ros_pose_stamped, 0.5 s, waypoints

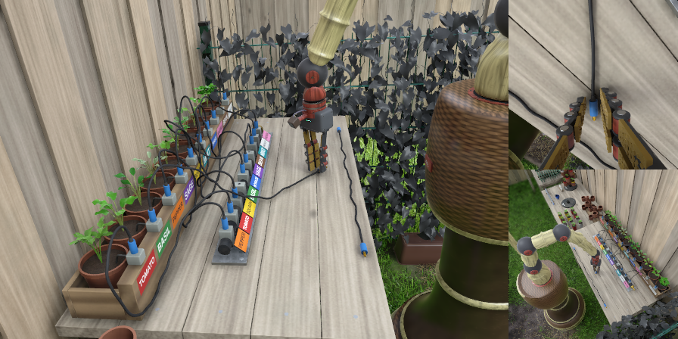R 494 -68 32, -5 -5 -100, 72 -69 -1, 22. Base. Camera 524 1026 579, 13 -88 -45, -99 -11 -7
pose: {position: {x: 0.4944, y: -0.0683, z: 0.0316}, orientation: {x: 0.919, y: 0.393, z: -0.035, w: 0.011}}
gripper: {position: 0.0220}
base: {forward: 0.0000, left: 0.0000, turn_left: 0.000}

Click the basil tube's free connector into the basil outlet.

pose: {position: {x: 0.4952, y: -0.0670, z: 0.0204}, orientation: {x: 0.919, y: 0.393, z: -0.032, w: 0.011}}
